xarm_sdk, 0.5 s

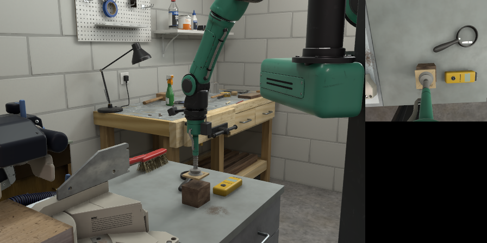R 461 268 893, 0 0 -100, 73 -69 0, 0. Camera -569 476 1272, 97 -16 -20, -16 -99 -1
arm.set_servo_cartesian([460.7, 268.3, 893.2, 179.9, -0.3, 46.7])
arm.set_gripper_position(0)

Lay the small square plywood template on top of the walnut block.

arm.set_servo_cartesian([462.1, 266.9, 870.8, 179.9, -0.3, 46.7])
